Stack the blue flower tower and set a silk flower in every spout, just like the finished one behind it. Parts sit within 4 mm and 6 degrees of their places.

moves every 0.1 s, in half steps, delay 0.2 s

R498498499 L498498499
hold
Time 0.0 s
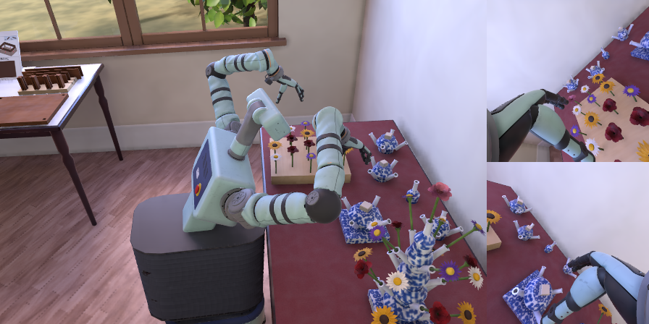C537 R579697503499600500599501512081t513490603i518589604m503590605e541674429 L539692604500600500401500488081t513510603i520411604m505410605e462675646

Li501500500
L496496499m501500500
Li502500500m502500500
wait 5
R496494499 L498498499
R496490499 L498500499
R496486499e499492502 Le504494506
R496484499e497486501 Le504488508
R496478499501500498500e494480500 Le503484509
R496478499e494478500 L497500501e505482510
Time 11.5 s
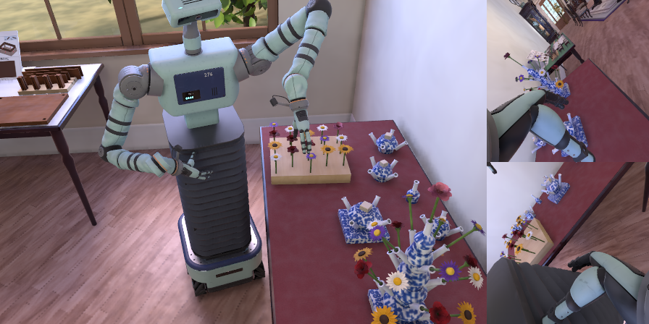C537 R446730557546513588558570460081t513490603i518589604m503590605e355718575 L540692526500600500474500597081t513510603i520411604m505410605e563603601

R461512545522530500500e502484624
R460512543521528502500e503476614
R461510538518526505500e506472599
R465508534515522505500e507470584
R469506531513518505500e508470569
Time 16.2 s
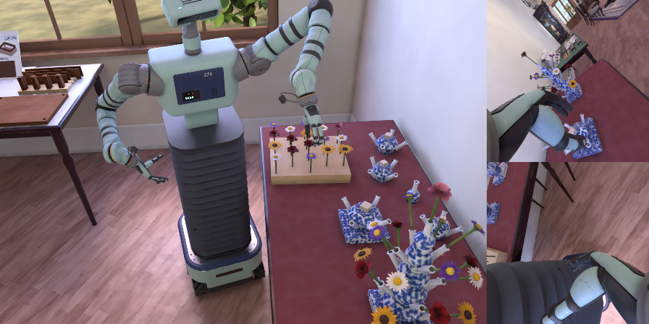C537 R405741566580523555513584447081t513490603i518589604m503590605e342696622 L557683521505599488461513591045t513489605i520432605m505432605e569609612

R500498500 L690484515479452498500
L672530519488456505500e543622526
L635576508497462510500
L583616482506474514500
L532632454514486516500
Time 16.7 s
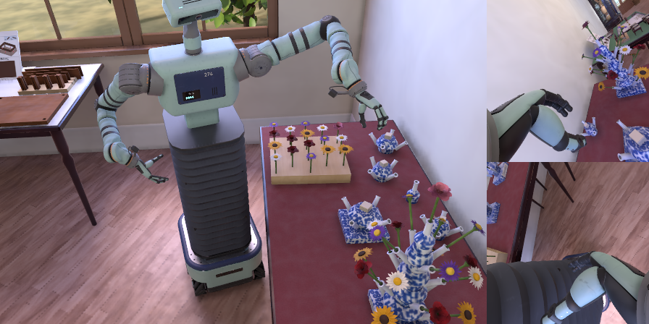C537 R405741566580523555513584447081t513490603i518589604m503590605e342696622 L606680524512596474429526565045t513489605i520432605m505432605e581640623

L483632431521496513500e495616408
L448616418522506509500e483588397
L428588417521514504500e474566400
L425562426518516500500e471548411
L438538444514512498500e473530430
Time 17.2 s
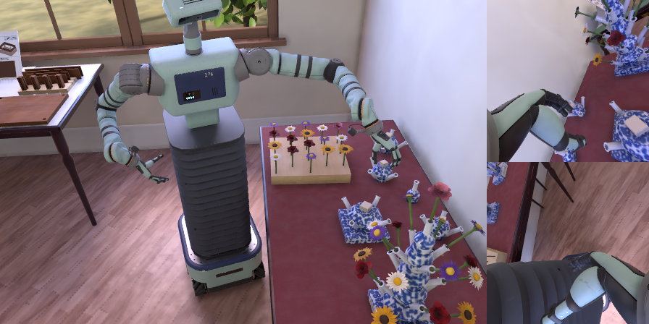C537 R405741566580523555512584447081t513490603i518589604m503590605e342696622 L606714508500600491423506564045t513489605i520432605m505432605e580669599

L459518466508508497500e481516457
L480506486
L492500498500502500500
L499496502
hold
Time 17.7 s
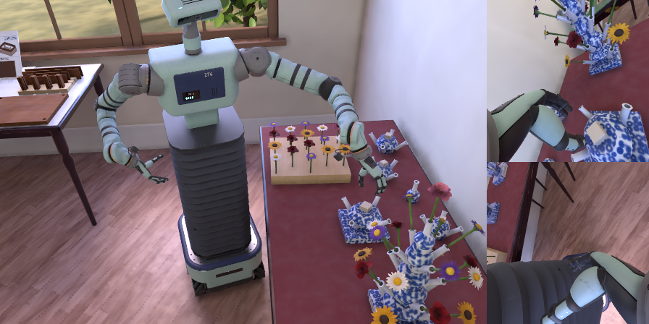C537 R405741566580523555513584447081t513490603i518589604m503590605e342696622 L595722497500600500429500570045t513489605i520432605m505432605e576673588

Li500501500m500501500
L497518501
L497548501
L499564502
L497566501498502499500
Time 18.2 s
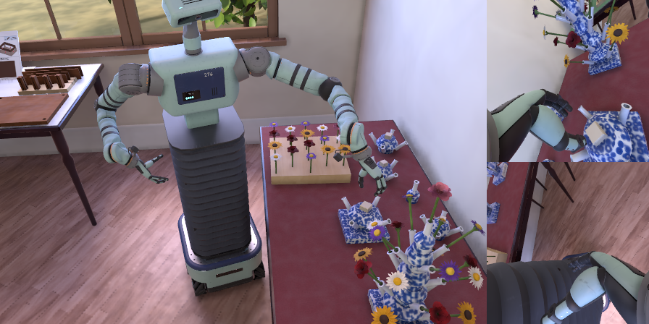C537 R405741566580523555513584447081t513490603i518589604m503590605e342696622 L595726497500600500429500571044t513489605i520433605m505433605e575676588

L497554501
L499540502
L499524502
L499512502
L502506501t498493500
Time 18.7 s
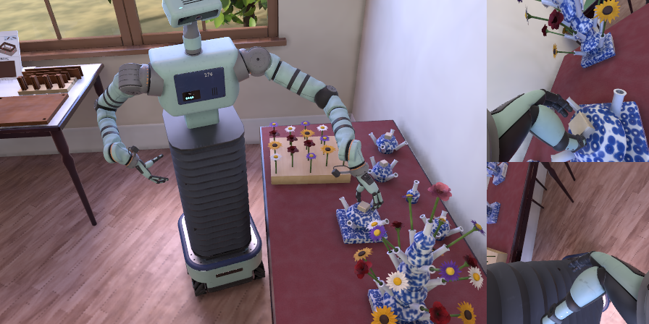C537 R405741566580523555513584447081t513490603i518589604m503590605e342696622 L595741497500600500430500571048t514493605i520433605m505433605e572682586

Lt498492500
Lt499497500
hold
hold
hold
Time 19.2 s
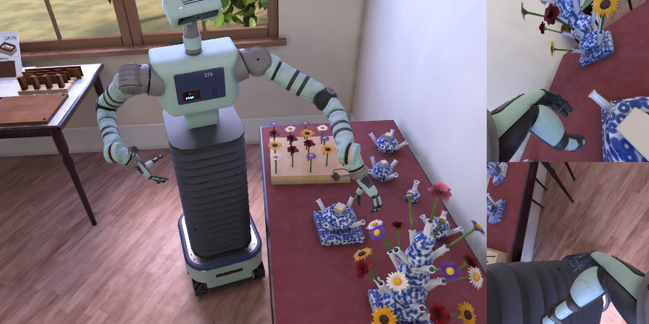C537 R405741566580523555512584447081t513490603i518589604m503590605e342696622 L595743497500600500430500571043t512488605i520433605m505433605e571683586

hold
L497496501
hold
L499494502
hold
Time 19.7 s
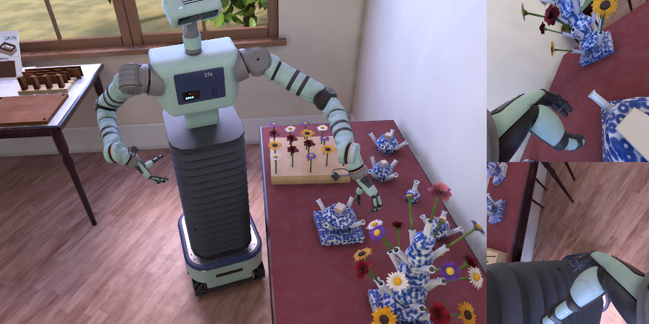C537 R405741566580523555513584447081t513490603i518589604m503590605e342696622 L595743497500600500430500571043t512488605i520433605m505433605e571683586

hold
L499486502
L499472502
L499462502
L499454502
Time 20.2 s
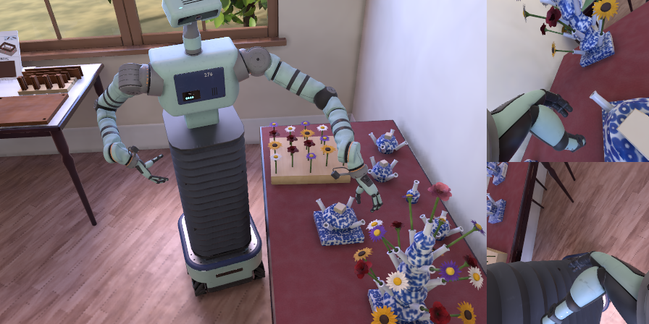C537 R405741566580523555513584447081t513490603i518589604m503590605e342696622 L595740497500600500430500571043t512488605i520433605m505433605e572682587

L499448502
L493446501
L475448501502498501500
L452452503501496503500
L431466503500494500500e502490496
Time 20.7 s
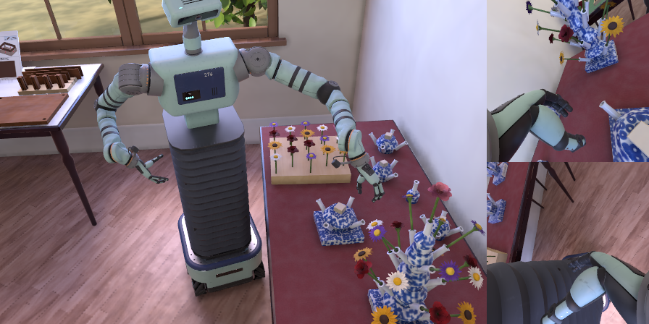C537 R405741566580523555513584447081t513490603i518589604m503590605e342696622 L594728497500600500430500571043t512488605i520433605m505433605e574677588

L418482503500494500500
L425492502500496500500
L441496502502496501500
L465496503
L484496501
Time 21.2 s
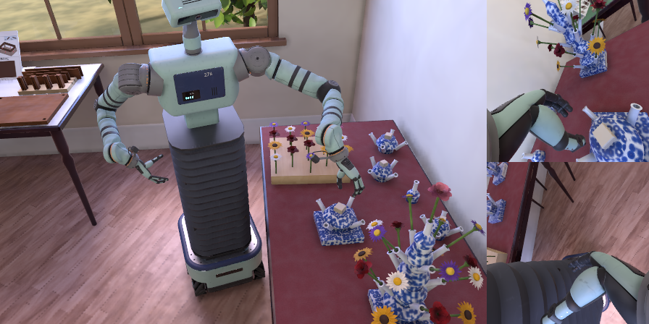C537 R405741566580523555513584447081t513490603i518589604m503590605e342696622 L574722497500600500426500567043t512488605i520433605m505433605e574677586

L495496502
hold
hold
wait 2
L499526502
L499556502
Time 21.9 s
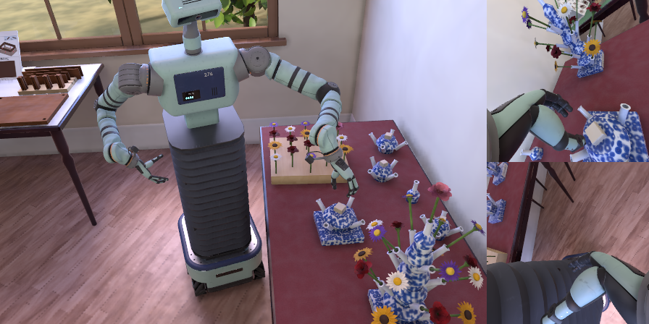C537 R405741566580523555513584447081t513490603i518589604m503590605e342696622 L572722497500600500426500567043t512488605i520433605m505433605e573677585

L501566503498500499500
L501562503
L499550502
L499536502
L499520502
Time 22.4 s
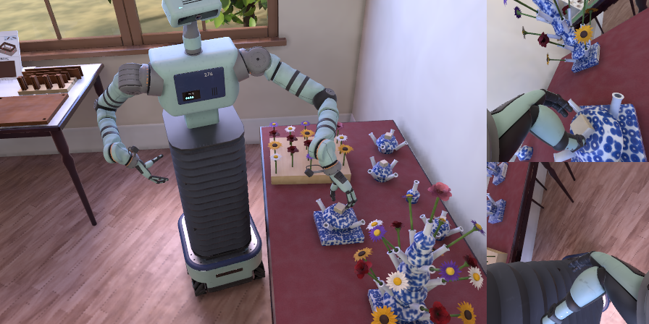C537 R405741566580523555513584447081t513490603i518589604m503590605e342696622 L572739497500600500426500567043t512488605i520433605m505433605e570685586

L498508504
L498502504
L499500502
hold
hold
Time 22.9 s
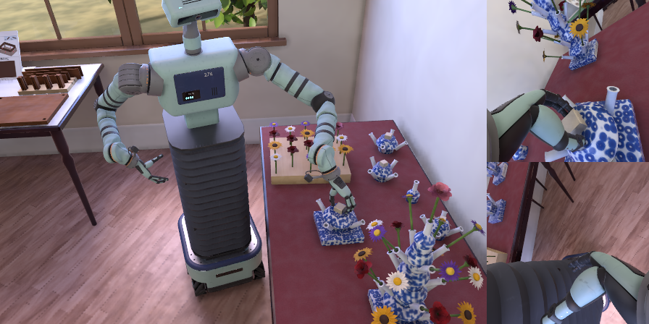C537 R405741566580523555513584447081t513490603i518589604m503590605e342696622 L572742497500600500426500567043t512488605i520433605m505433605e569686586

Lt500503500i500497500m500497500
Lt500505500i500495500m500495500
hold
hold
hold
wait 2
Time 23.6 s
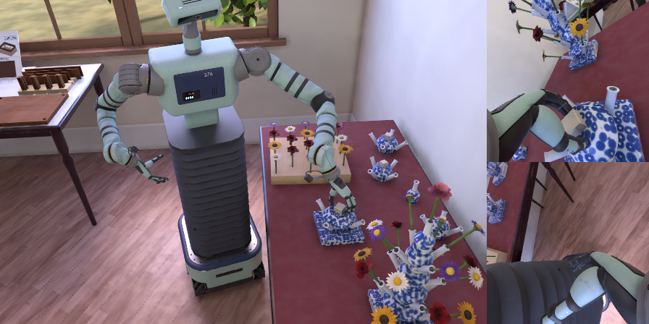C537 R405741566580523555513584447081t513490603i518589604m503590605e342696622 L572742497500600500426500567052t512493605i520428605m505428605e569686586

hold
Lt501495500i500506500m500505500
hold
Lm500505500
Lt500495500i500505500m500505500
Li500505500m500505500
Lt500496500m500505500
Lt500496500i500504500m500505500
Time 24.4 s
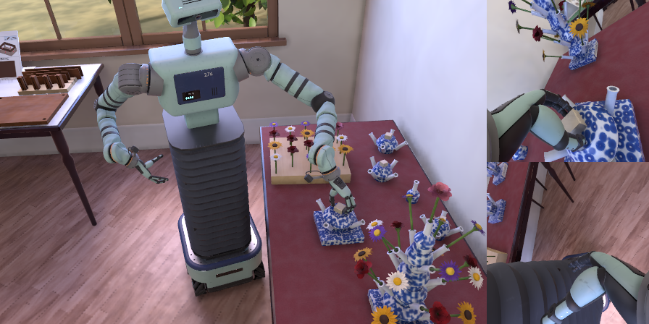C537 R405741566580523555513584447081t513490603i518589604m503590605e342696622 L572742497500600500426500567038t513486605i520436605m505435605e569686586

Lt500496500i500504500m500505500
Lt500496500i500504500m500505500
Lt500495500i500499500m500499500
Lt500499500i500499500m500501500
Lt501489497i500505499m500506498
Lt502478493i499512497m500513496
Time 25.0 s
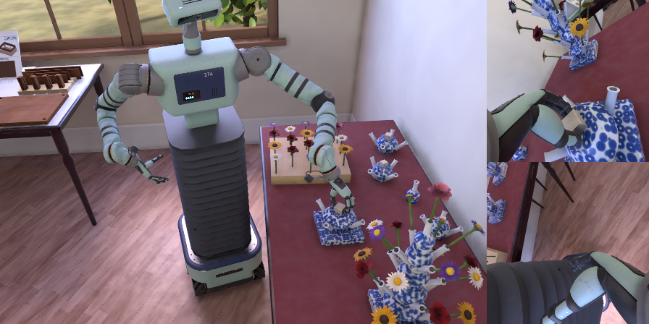C537 R405741566580523555513584447081t513490603i518589604m503590605e342696622 L572742497500600500426500567030t513481605i520439605m505439605e569686586

Lt503470489i498516496m499516494
L496496504
L491496509t503471489i498515496m499516494
L487496518
L478496525500502500500t503474490i499517495m500518493
L474496529t502476491i498520495m499521492
R496498504500500500500 L470496532502502501500
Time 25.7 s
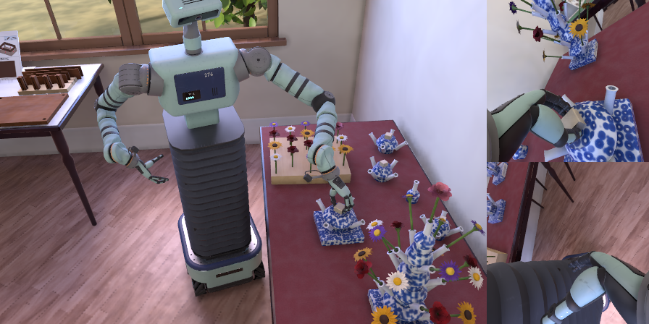C537 R405741565580523555512584447081t513490603i518589604m503590605e342696622 L572742498500600499426501567026t513476604i520438606m505438606e570686587

R496498504 L467496535t502476490i498520495m498520493e508498515
L465496538502502501500
L461496541502504501500
L456496547
L452498552501504503500
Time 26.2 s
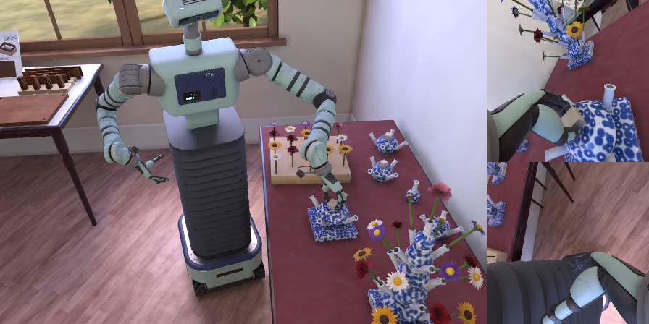C537 R405741566580523555512584447081t513490603i518589604m503590605e342696623 L565742505501600499427502569026t514474603i521435606m505435606e572687593

L452498552
L455498549504502502500
L460496543504502502500
L469498531
L478498520502502501500
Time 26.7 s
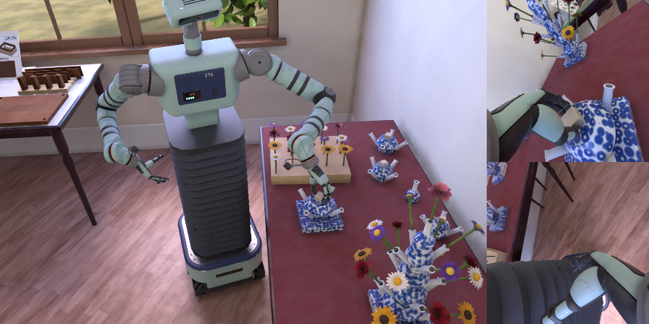C537 R405741566580523555512584447081t513490603i518589604m503590605e342696623 L555742516501600499429501570026t514473603i521435606m505435606e572688600

Lt500478490i497523494m500522492
hold
hold
L494496504t500488496i499512498m500511497
L496496503t501500500i501500500m499500500
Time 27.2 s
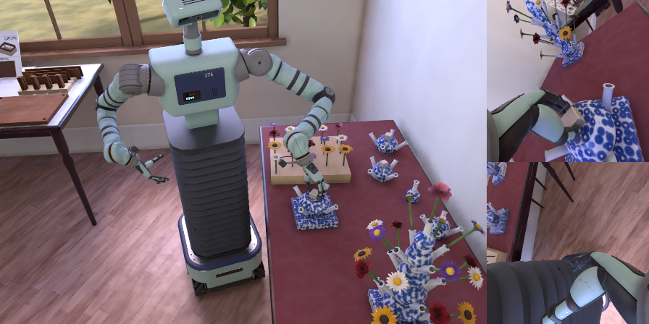C537 R405741566580523555512584447081t513490603i518589604m503590605e342696623 L553742518501600499429501571026t514474603i520435606m506435606e572689600

L496496503t500501500i501499500m499499500
Lt500501500i500498500m499498500
Lt500502500i500498500m500499500
Lt500503500i500498500m500498500
Lt499513500i500493499m500493499
Lt499516501i500492500m501490499
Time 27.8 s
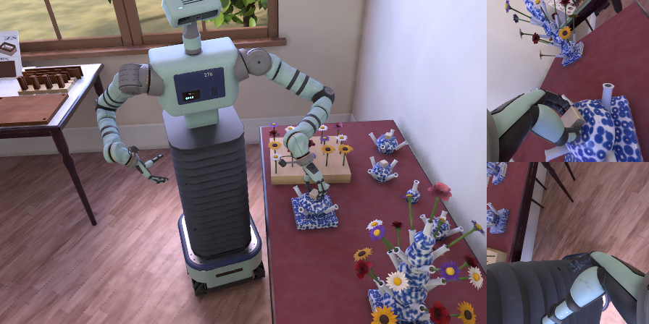C537 R405741566580523555512584447081t513490603i518589604m503590605e342696622 L552742518500600500430500571032t515476604i520431606m505432607e572689600

Lt499514501i499495500m501494499
Li499500500m501500500
Lt499504500i500504500m500504500 E506501
E528505
E560511
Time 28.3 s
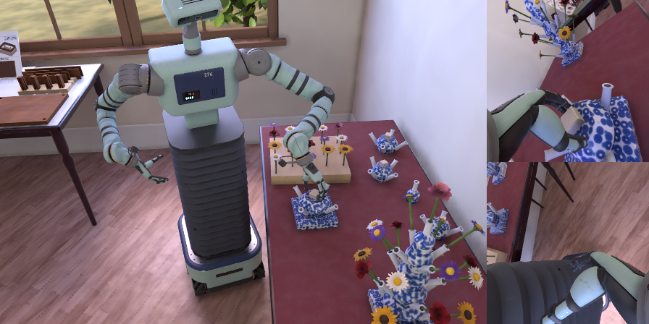C537 R405741566580523555512584447081t513490603i518589604m503590605e342696622 L552742518500600500430500571055t513491605i520425606m506424606e572689600

E593518
E616522
E624524
E616522
E593518
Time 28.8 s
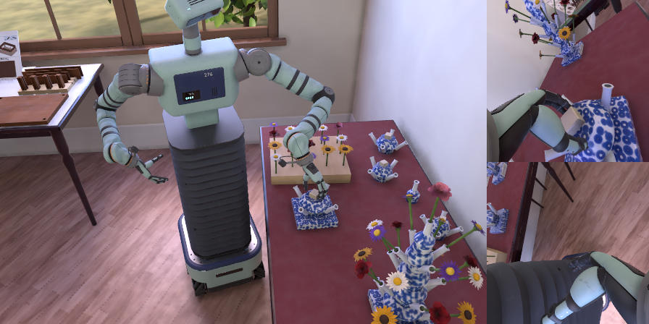C537 R405741566580523555512584447081t513490603i518589604m503590605e342696622 L552742518500600500430500571053t513493604i520428606m505428606e572689600

E559511
hold
hold
hold
hold
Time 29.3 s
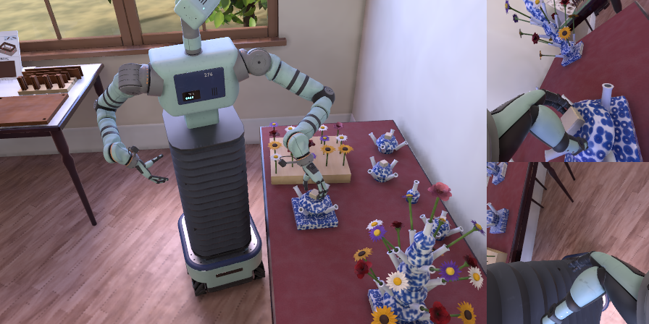C537 R405741566580523555512584447081t513490603i518589604m503590605e342696622 L552742518500600500430500571053t513493604i520428606m505428606e572689600

hold
hold
L500484500
L501466502
L509448504500494500500e514470498
L526438505500486500500
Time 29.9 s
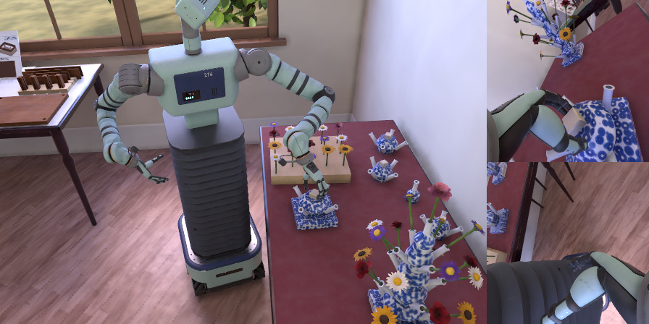C537 R405741566580523555512584447081t513490603i518589604m503590605e342696622 L552740518500600500430500571053t513493604i520428606m505428606e572688600

L557444510500476500500
L587458518500468500500
L601468525500464500500
L605476532500464500500
L602480537500464500500
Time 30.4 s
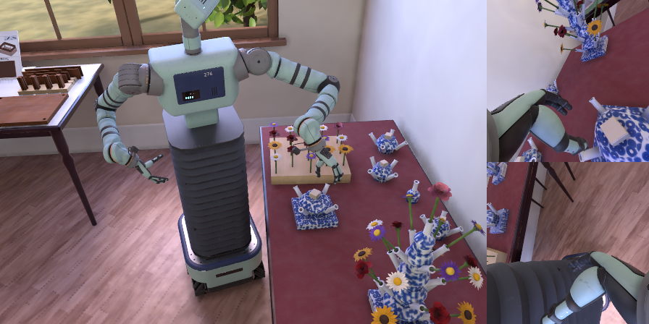C537 R405741566580523555512584447081t513490603i518589604m503590605e342696622 L570726522500600499415500552053t513493604i520428606m505428606e578677604

L600482542500462500500
L599484546501462498500
L596486551501464498500
L593486556500464500500
L591488561500462500500
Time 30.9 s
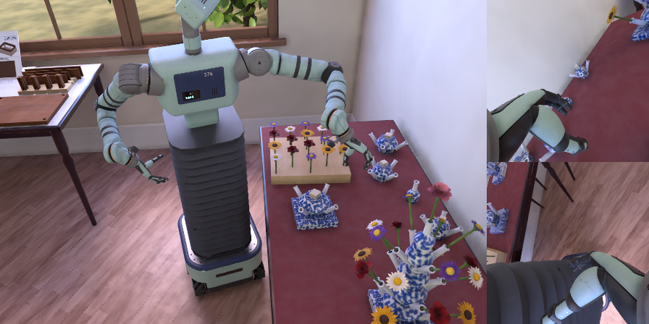C537 R405741566580523555512584447081t513490603i518589604m503590605e342696622 L595723533500600500403500523053t513493604i520428606m505428606e581668612

L586488566501464498500
L583488571501464498500
L580490574499464498500
L576490580499462498500
L570492584502462499500
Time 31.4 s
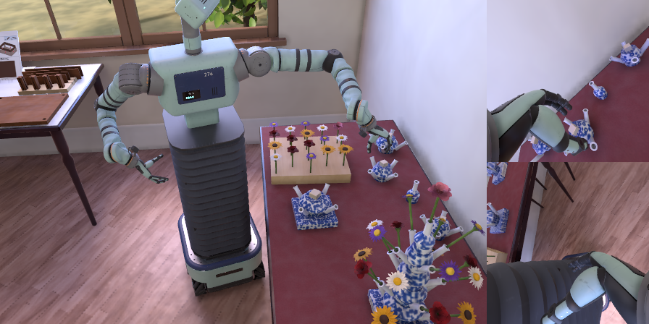C537 R405741566580523555512584447081t513490603i518589604m503590605e342696622 L622721554500600499401499485053t513493604i520428606m505428606e582657621

L567494587502464499500
L562494590502464499500
L555494594502464499500
L549496596501464498500
L546498599501464498500
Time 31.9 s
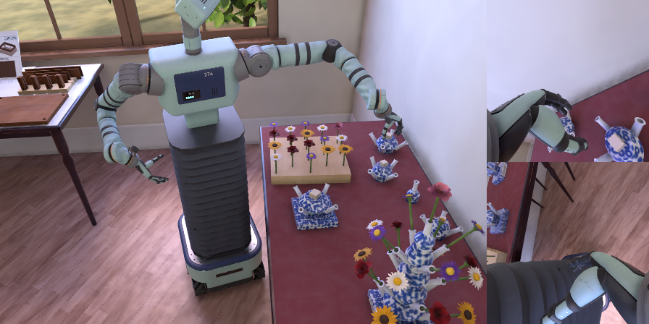C537 R405741566580523555512584447081t513490603i518589604m503590605e342696622 L639720578499600499413499451053t513493604i520428606m505428606e581649627

L542502600500462500500
L539504603500462500500
L530512604502464499500
L524520597502466499500
L513530567502474499500
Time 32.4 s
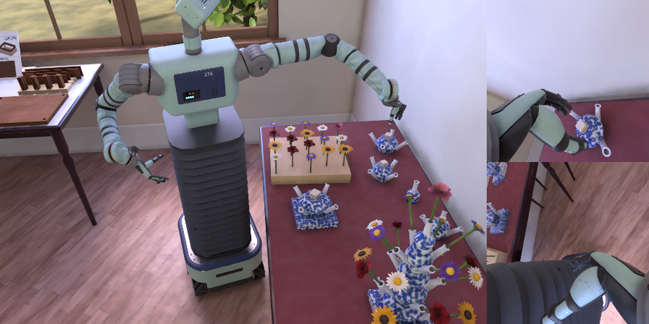C537 R405741566580523555512584447081t513490603i518589604m503590605e342696622 L650722607500600499435499424053t513493604i520428606m505428606e581647630

L503536532502486499500
L498526509
L498510499
hold
hold
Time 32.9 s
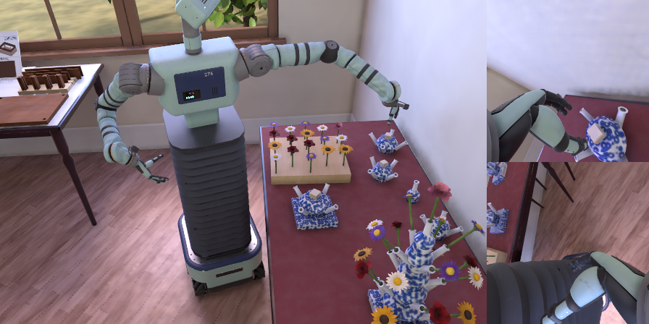C537 R405741566580523555512584447081t513490603i518589604m503590605e342696622 L652730616500600500445499416053t513493604i520428606m505428606e581654631

hold
hold
hold
L499496498
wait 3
L498526501499498498500t500495500i500503500m500505500
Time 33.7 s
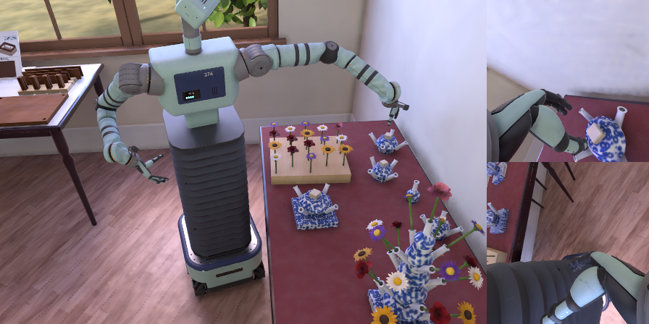C537 R405741566580523555512584447081t513490603i518589604m503590605e342696622 L652730616500600500445500417053t513493604i520428606m505428606e581654631

L498556501
L498566499i500504500m500505500
L498562499502500499500t500496500i500504500m500504500
L498550499t500501500i500501500m500501500
L498534499t500494500i499502500m500504499
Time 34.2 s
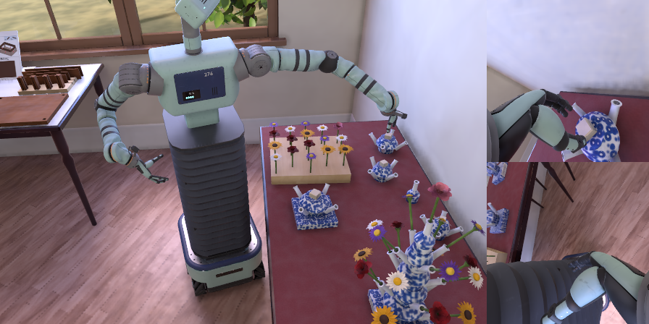C537 R405741566580523555512584447081t513490603i518589604m503590605e342696622 L652744616500600500446500416044t513489604i520432606m505433606e580667628

L498520501499500498500t500499500i500502500m500501500
L498510501t500495499i500503499m500503499
L498502501t500501500i500502500m500499500
hold
hold
